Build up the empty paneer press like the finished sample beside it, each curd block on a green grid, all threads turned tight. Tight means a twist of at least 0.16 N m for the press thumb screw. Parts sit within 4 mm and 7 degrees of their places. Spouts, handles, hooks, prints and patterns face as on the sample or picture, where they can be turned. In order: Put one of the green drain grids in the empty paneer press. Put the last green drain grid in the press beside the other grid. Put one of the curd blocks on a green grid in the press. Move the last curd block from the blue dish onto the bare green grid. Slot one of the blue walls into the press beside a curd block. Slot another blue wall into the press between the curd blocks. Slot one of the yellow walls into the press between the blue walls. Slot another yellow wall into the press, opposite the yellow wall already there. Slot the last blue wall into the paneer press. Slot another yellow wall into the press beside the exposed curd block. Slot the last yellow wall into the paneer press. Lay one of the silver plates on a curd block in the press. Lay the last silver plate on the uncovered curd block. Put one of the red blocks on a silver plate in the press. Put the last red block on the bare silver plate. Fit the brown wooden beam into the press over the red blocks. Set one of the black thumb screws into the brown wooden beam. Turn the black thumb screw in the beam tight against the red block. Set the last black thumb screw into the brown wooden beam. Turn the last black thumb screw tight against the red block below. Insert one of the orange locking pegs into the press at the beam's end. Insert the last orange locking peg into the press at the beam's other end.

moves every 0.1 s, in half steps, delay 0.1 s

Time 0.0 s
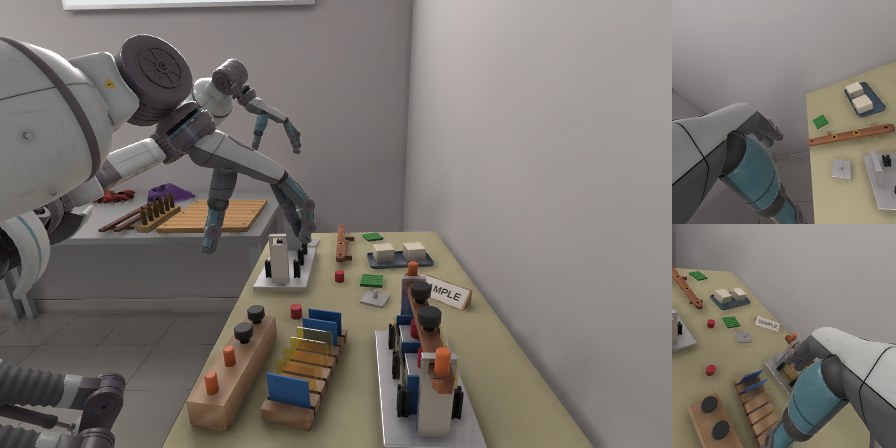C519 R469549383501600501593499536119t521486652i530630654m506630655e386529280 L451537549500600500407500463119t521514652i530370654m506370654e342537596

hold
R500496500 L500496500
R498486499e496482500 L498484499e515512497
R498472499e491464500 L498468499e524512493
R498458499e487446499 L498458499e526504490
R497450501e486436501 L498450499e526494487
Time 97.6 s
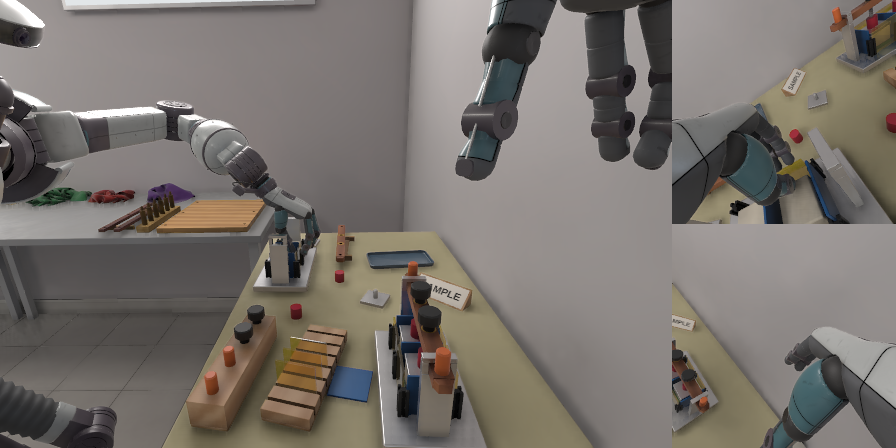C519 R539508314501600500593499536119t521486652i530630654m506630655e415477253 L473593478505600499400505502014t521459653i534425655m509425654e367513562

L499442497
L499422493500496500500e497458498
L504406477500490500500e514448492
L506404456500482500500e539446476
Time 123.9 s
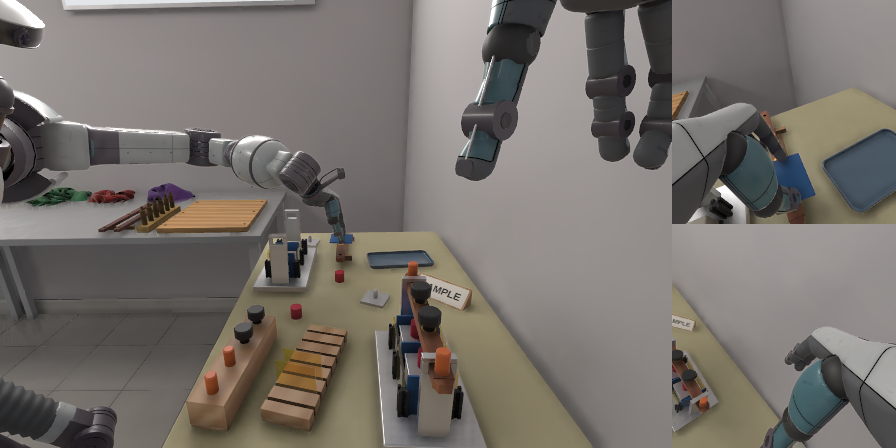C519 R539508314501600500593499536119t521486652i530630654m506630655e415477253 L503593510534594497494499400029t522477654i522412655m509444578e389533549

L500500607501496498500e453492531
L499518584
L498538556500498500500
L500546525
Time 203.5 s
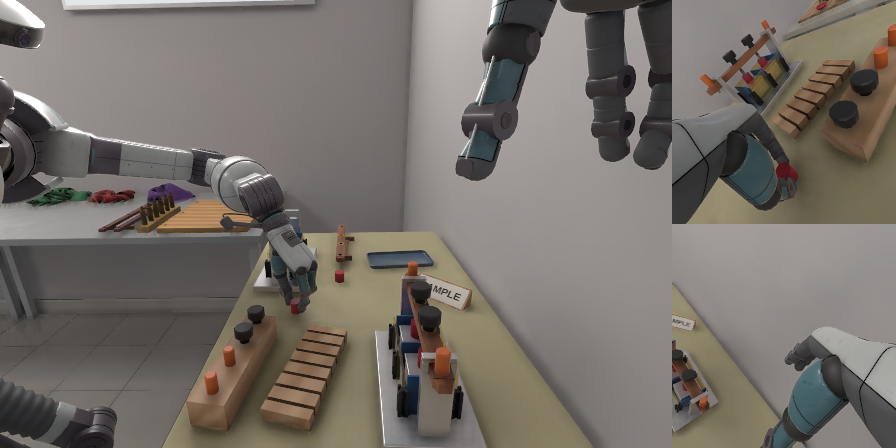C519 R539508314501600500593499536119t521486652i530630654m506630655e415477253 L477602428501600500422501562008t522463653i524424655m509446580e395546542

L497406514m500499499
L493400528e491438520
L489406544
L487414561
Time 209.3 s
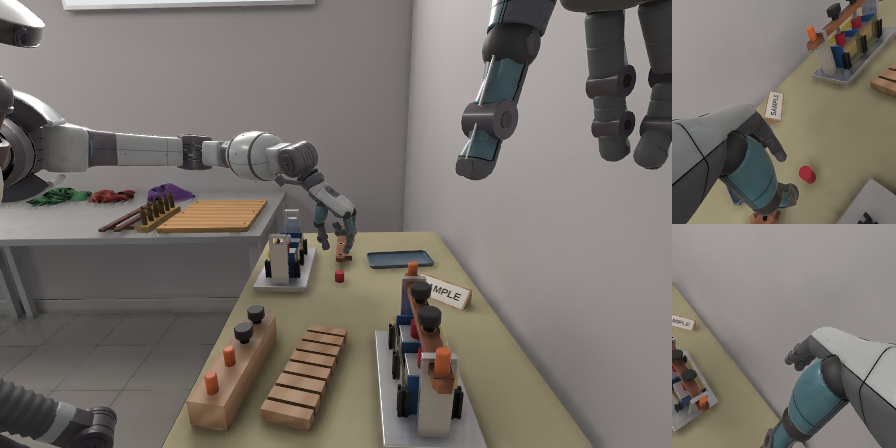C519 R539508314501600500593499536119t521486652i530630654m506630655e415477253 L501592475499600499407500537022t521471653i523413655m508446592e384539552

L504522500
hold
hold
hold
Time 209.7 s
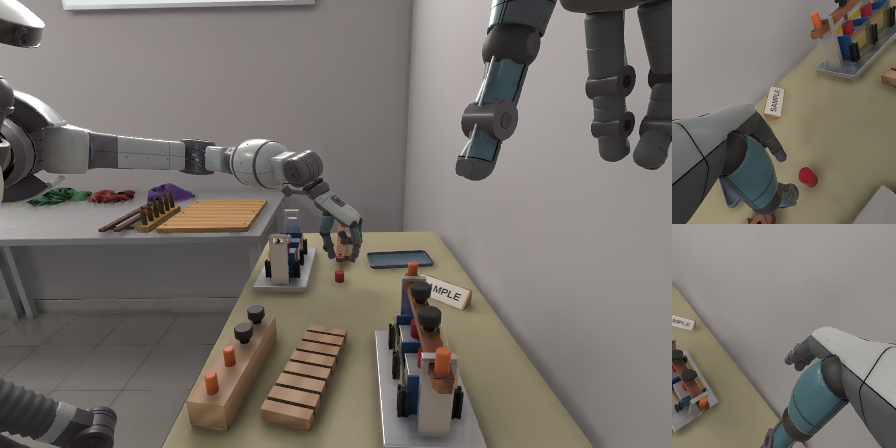C519 R539508314501600500593499536119t521486652i530630654m506630655e415477253 L503597475500600500407500536022t521471653i523413655m508446592e385542550

hold
L498512492
L493524484
L491536479
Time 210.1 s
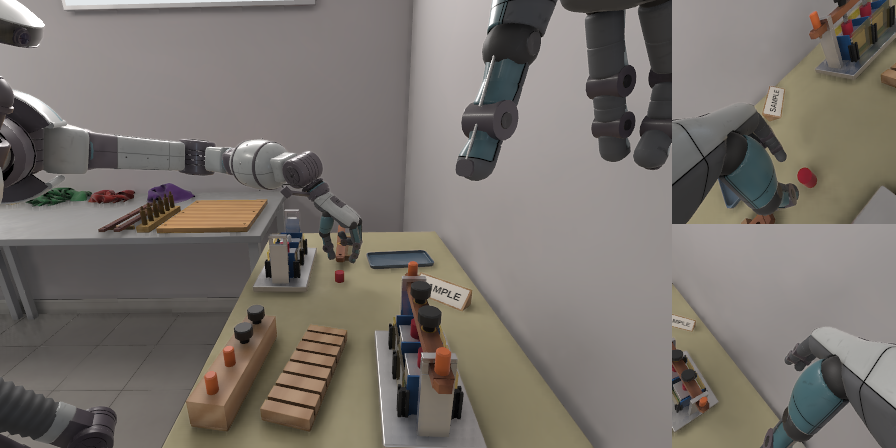C519 R539508314501600500593499536119t521486652i530630654m506630655e415477253 L503599473500600500407500536022t521471653i523413655m508446592e385543550

L493542480e503514495
L494542485
L498532495t500499500i500503500
L499518502t500495500i500506500
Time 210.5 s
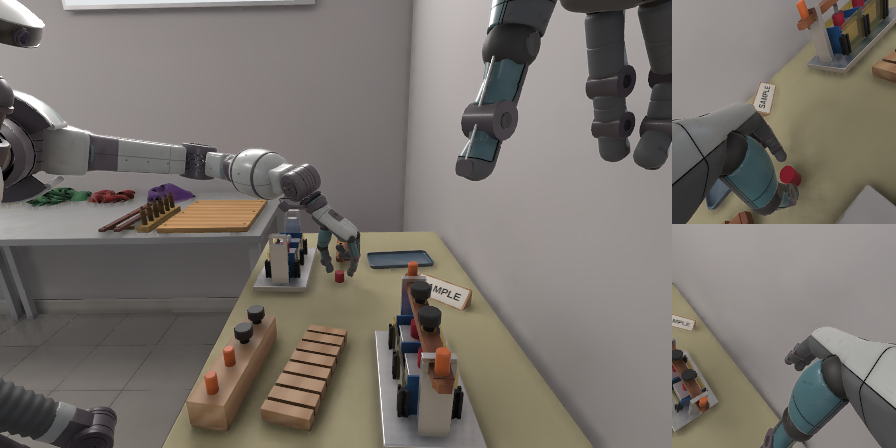C519 R539508314501600500593499536119t521486652i530630654m506630655e415477253 L502606470500600500407500536022t521471653i523413655m508446592e386545549

L499510502i500506500
Lt500496500i501506500
L500504500t500497500i501506500
Lt500497500i501506500
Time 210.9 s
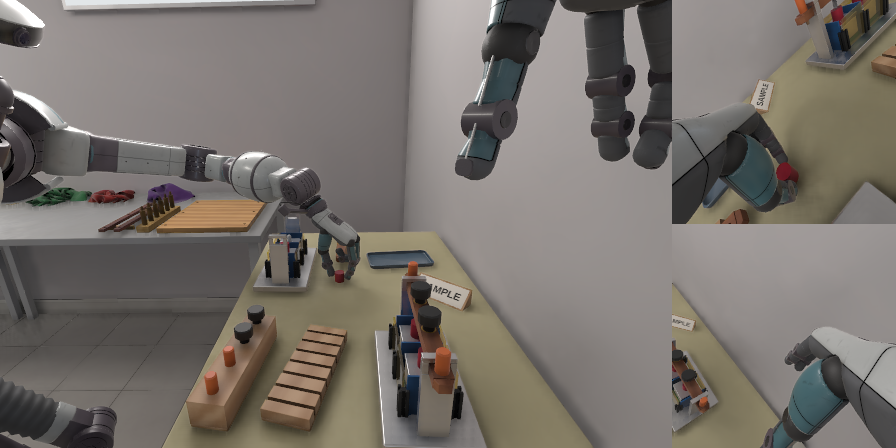C519 R539508314501600500593499536119t521486652i530630654m506630655e415477253 L502608471500600500407500536012t522466653i524421655m508446592e386547549

Lt499497500i500506500
Lt500499500i500503499
Lt501494498i501507497m500500498
Lt501488497i502512496m501501496
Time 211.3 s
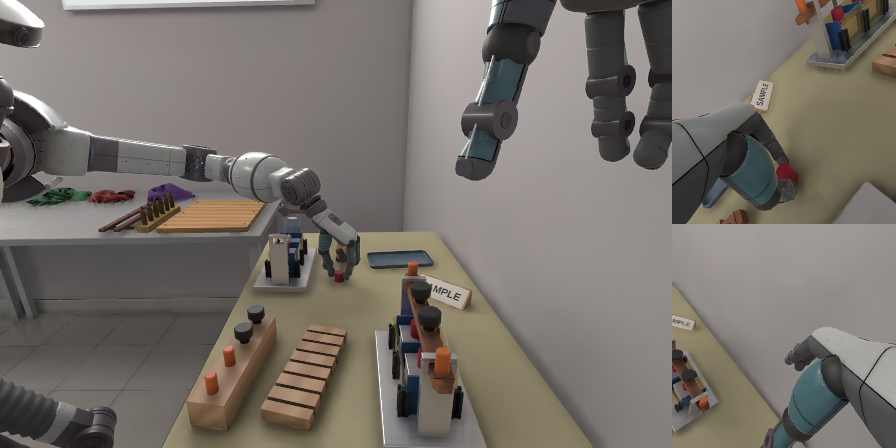C519 R539508314501600500593499536119t521486652i530630654m506630655e415477253 L502609471500600500407500536011t521466653i524424655m508446593e386547549

Lt501486496i502513496m501500496
L500498500m500500496
L500488500m500500496
L500474500t501487497i502513496m500500496
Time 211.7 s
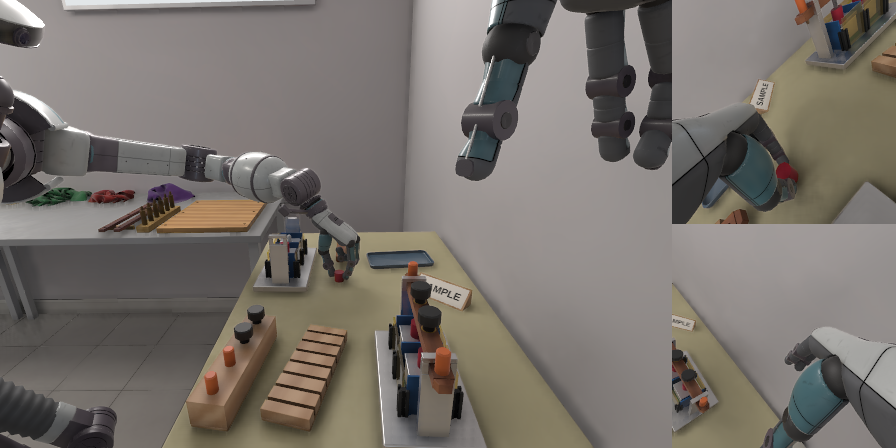C519 R539508314501600500593499536119t521486652i530630654m506630655e415477253 L502608471500600500407500536008t522464653i524425655m509446587e386546549

L499454502m500500496
L493438505500502500500
L480422516500506500500m500500496e484458521
L462418527500510500500e467454530
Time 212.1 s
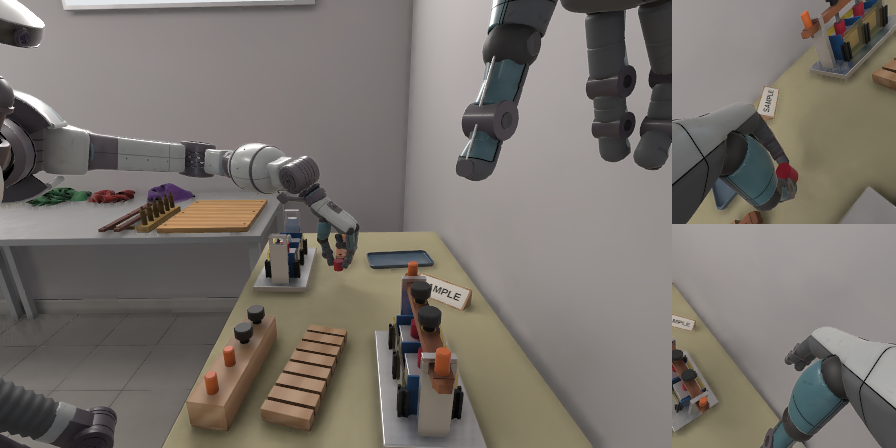C519 R539508314501600500593499536119t521486652i530630654m506630655e415477253 L500597472501600500407501537008t522464653i524425655m509446582e384541551

L444426542500514500500e444460540
L430442552500518500500m500499498e425468545
L420458561500520500500
L417470563497520501500
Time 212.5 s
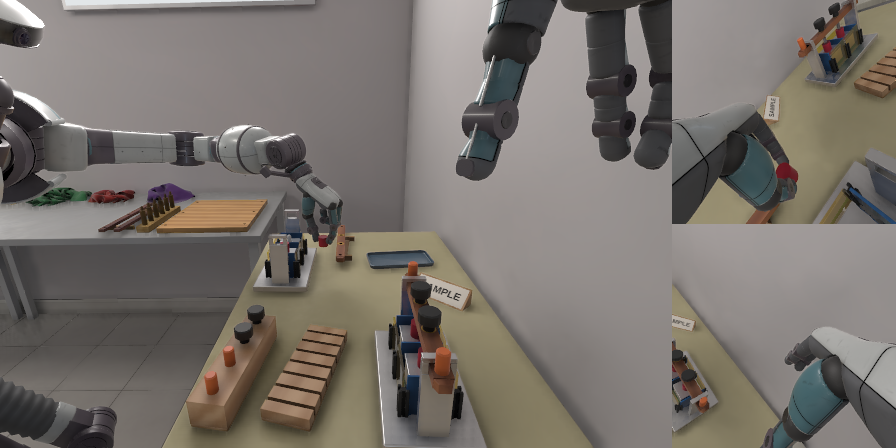C519 R539508314501600500593499537119t521486652i530630654m506630655e415477253 L489585480502600500411501546009t522464653i524425655m509445580e375535557

L416476565497522501500
L417480563497522501500
L425488557499520502500
L438498546499516502500e433492518
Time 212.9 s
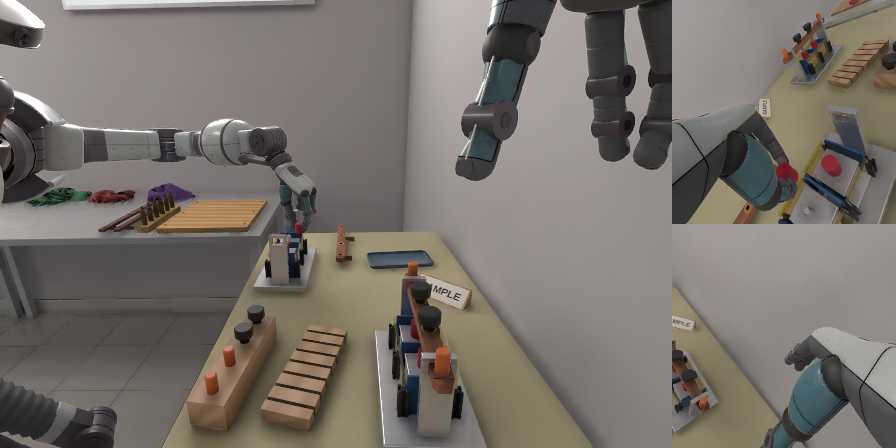C519 R539508314501600500593499537119t521486652i530630654m506630655e415477253 L470580493503600499420503559009t522464653i524425655m509445579e351533566

L463514530e457494511
L483524514499504502500
L496520503
hold
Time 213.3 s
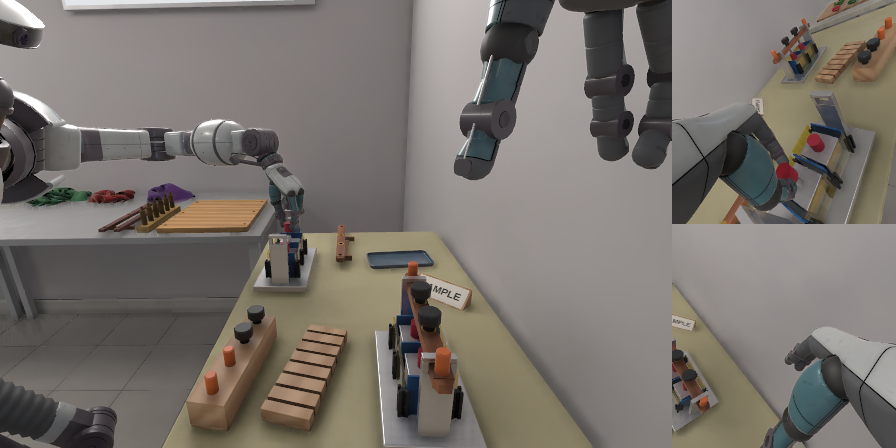C519 R539508314501600500593499536119t521486652i530630654m506630655e415477253 L465583497502600499422502563009t522464653i524425655m509445579e345533568

hold
hold
hold
hold
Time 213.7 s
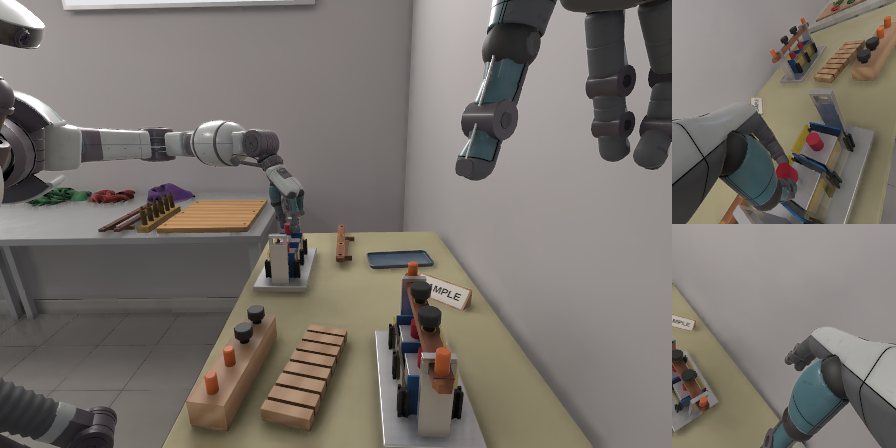C519 R539508314501600500593499536119t521486652i530630654m506630655e415477253 L465583497502600499422502563009t522464653i524425655m509445579e345533567

L500502500
L500508500
L500512500
L500512500
L500510500
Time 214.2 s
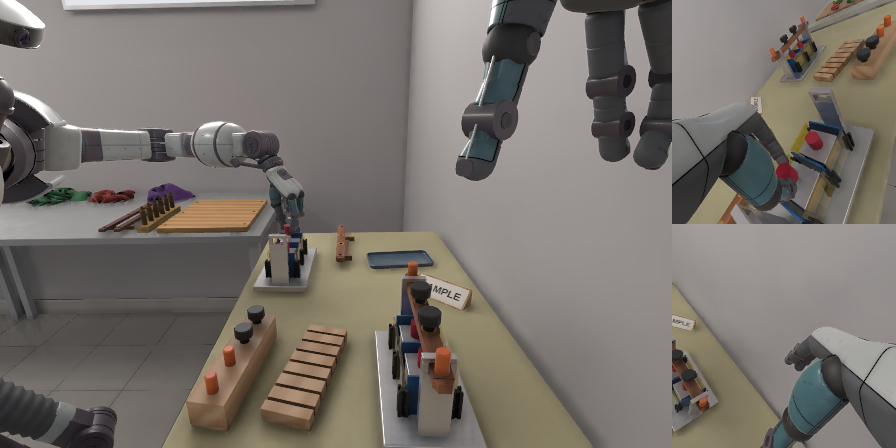C519 R539508314501600500593499536119t521486652i530630654m506630655e415477253 L465584497502600499422502563009t522464653i524425655m509445579e345533567

L500512500
L500512500
L500512500
L500512500
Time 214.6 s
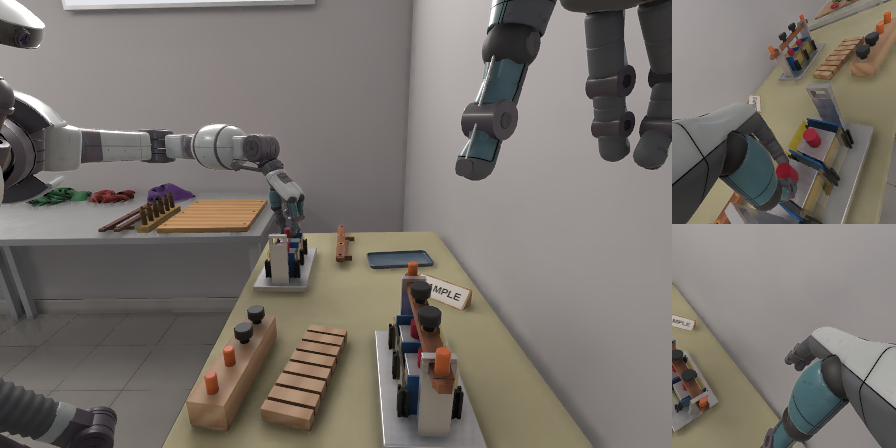C519 R539508314501600500593499536119t521486652i530630654m506630655e415477253 L465587497502600499422502563009t522464653i524425655m509445579e345534567

L500512500
L500512500
L500512500
L500510500t500493498i501507498
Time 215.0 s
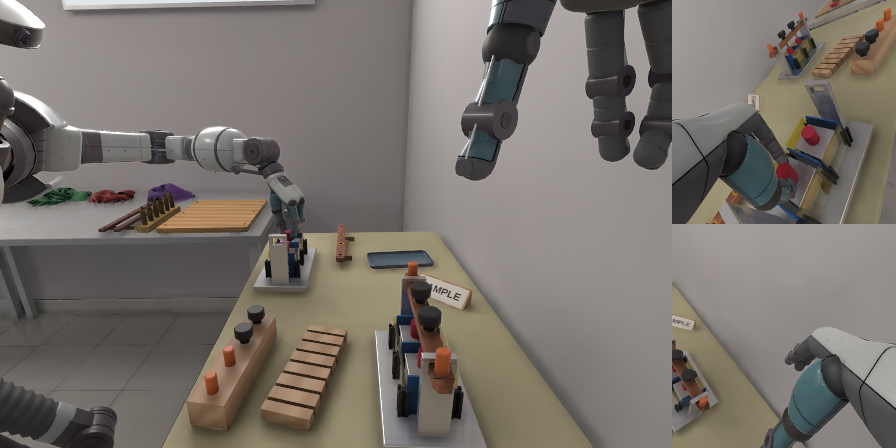C519 R539508314501600500593499536119t521486652i530630654m506630655e415477253 L465589497502600499422502563009t522464653i524425655m509445579e345535567

L502506501t500499500i500501500
L502504501t500501500i500499500
L500502500
Lt500501500i500499500
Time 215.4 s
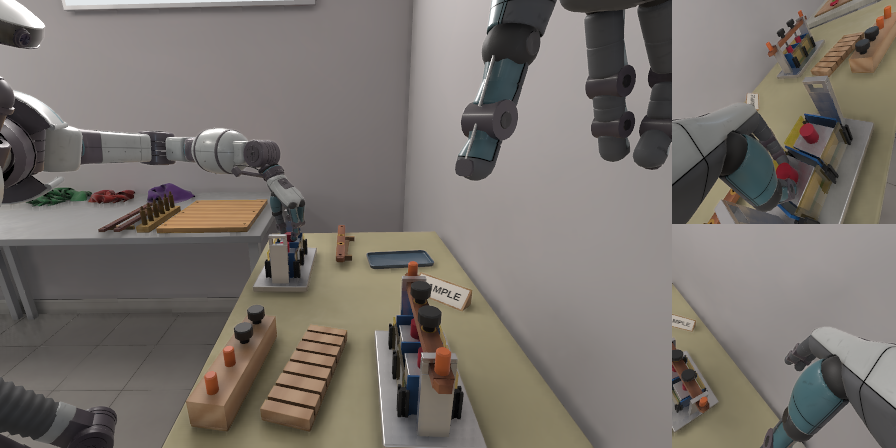C519 R539508314501600500593499536119t521486652i530630654m506630655e415477253 L466590497502600499422502563011t522465653i524423655m509445579e345536567

Lt500501500
Lt500504500i499496500
hold
Li499496500m500500502
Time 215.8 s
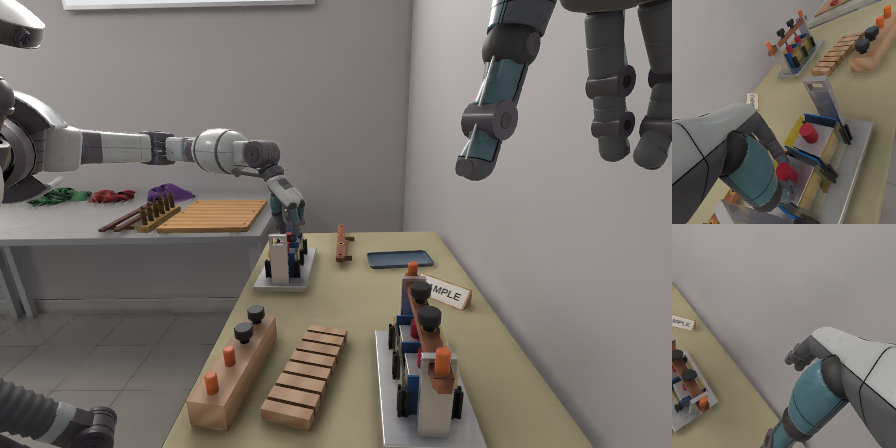C519 R539508314501600500593499536119t521486652i530630654m506630655e415477253 L465591497502600499422502563015t521468653i523420655m509445579e345536567

Lt501500500i499497500m500500505
L500494500t500499500i500497500m500500507
L500486500m500503506
L500474500m500501507
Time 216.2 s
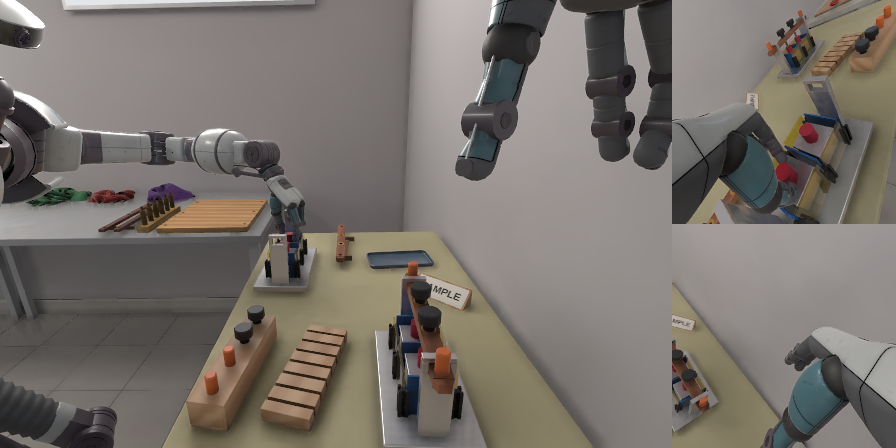C519 R539508314501600500593499536119t521486652i530630654m506630655e415477253 L465590497502600499422502563018t522469653i523417655m509445584e345536567

L500464500m500500506
L500462500
L500470500m500499502e502486501
L500484500m500499502e499488502
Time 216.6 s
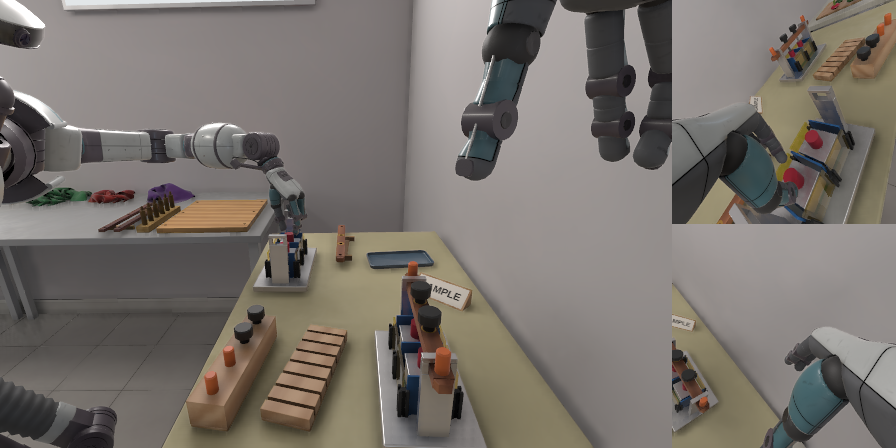C519 R539508314501600500593499536119t521486652i530630654m506630655e415477253 L466584497502600499422502563017t521469653i523416655m509446591e345534567

L500492500
hold
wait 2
Lt500501501i500497501m499500501
Lt500512503i500485503m499499516
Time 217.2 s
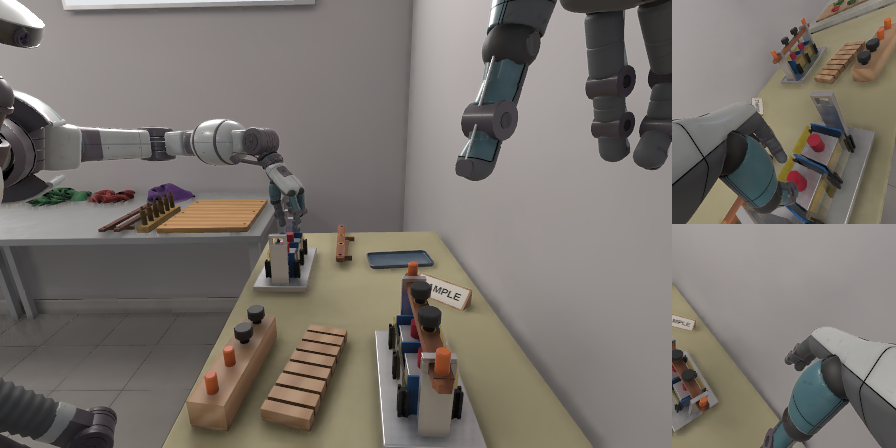C519 R539508314501600500593499536119t521486652i530630654m506630655e415477253 L465582497502600499422502563019t521469653i523415655m509445593e345532567

Lt500528502i502472502m498486540
Lt500534500i506466499m498450556
Lt500532496i509472496m501427541
Li508483496
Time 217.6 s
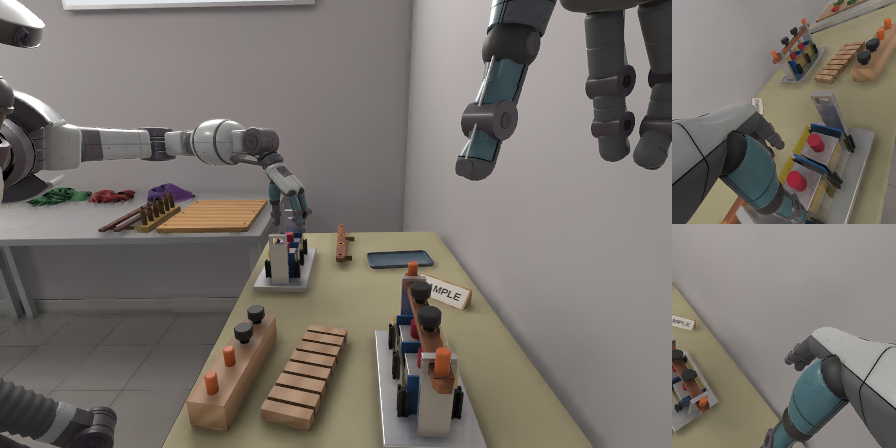C519 R539508314501600500593499536119t521486652i530630654m506630655e415477253 L465582497502600499422502563095t521504654i529378656m507400653e345532567

hold
Lm501491500
hold
Lt500501500
hold
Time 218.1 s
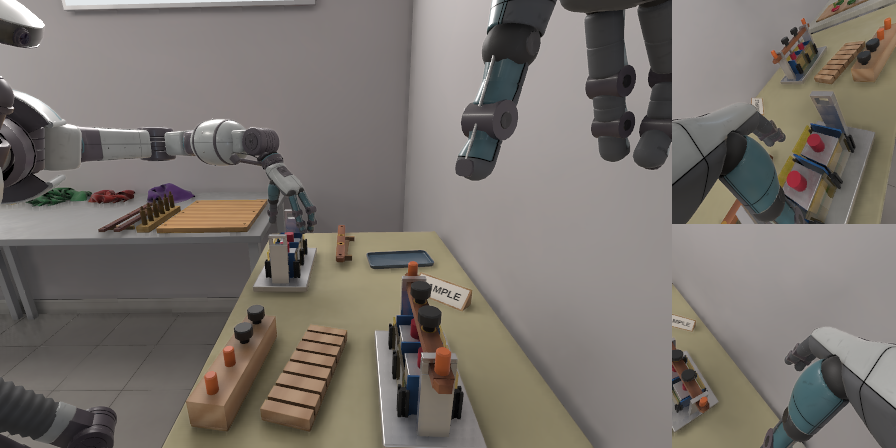C519 R539508314501600500593499536119t521486652i530630654m506630655e415477253 L465582497502600499422502563119t521513652i533375655m509369655e345532567

hold
L500498500t500495502i501498500m500501500
L500486500t500492502i501501500m500504500
L502470501t500489501i501505500m500508500
L510448506500496500500t500489500i500508500m500510500
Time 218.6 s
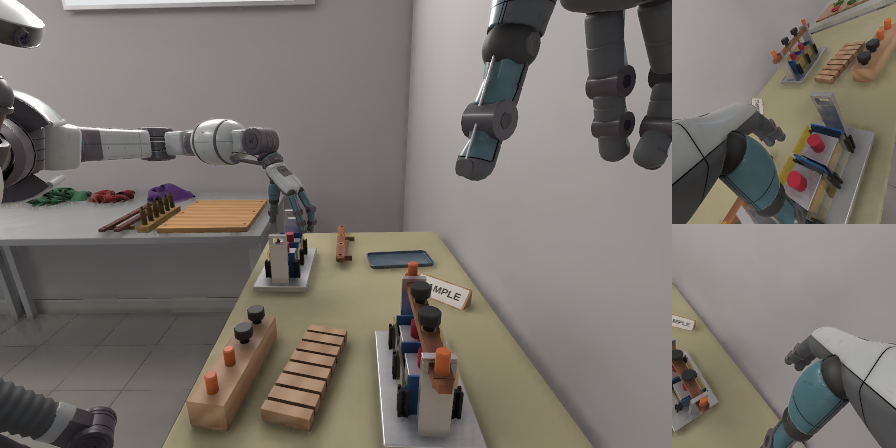C519 R539508314501600500593499536119t521486652i530630654m506630655e415477253 L465580497502600499422502563114t521508653i534375655m509372655e346532568

L520432513500490500500t500490500i500510500m500510500
L542432532500480500500t500490500i500510500m500510500e519472499
L562448548500470500500t500490500i500510500m500511500e527474497
L577474559502462501500t500489500i500510500m500511500e539484492
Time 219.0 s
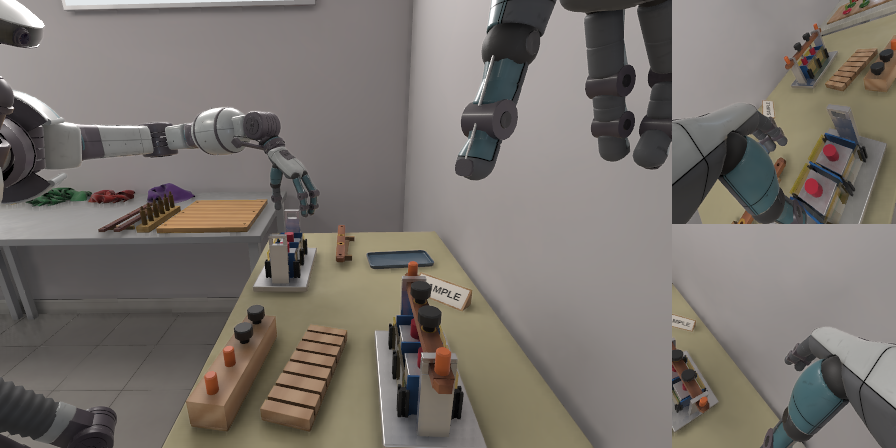C519 R539508314501600500593499536119t521486652i530630654m506630655e415477254 L471568502502600499417502555088t521495654i534388655m509385655e349527567

L582494562502460501500t500490500i500510500m500511500e543492489
L583510565502460501500t500491500i500510500m500511500e544498488
L581520564502460501500t500491500i500510500m500511500e544502486
L580536563503462499500t500492500i500510500m500511500e545508484
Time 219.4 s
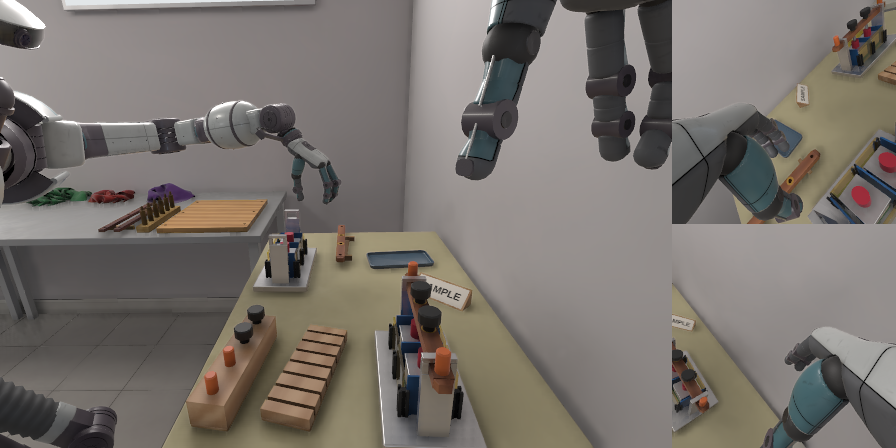C519 R539508314501600500593499536119t521486652i530630654m506630655e415477254 L487566514501600499405501530062t521482654i534401655m509400655e359526565

L575554558503464499500t500492500i500505500m500505500e544518483
L562578548503470499500t500498500i500505500m500505500e536524485
L546594537503476499500t500497500m500504500
L527600522503486499500t500499499i500504499m500502499
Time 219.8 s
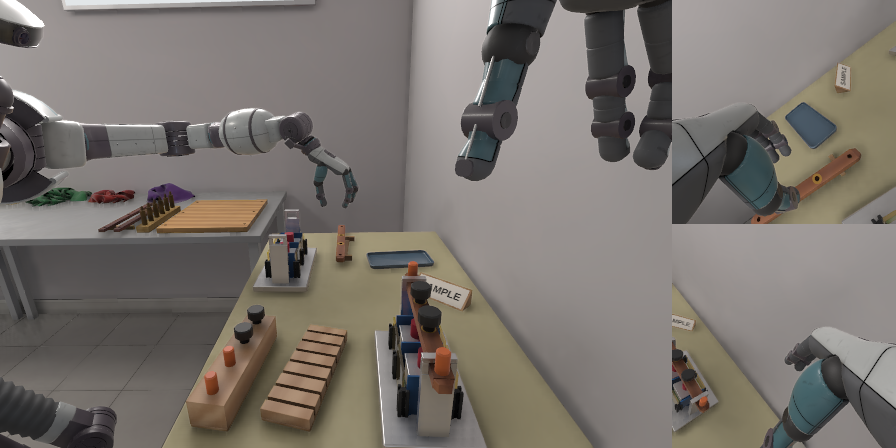C519 R539508314501600500593499536119t521486652i530630654m506630655e415477253 L501578525500600499400500508046t521475654i534409655m509408655e367530562

L512588511t500493499i500504499m500504499
L503568502501498498500t500499500i500500499m500501500
L500546500i500499500
L498524499
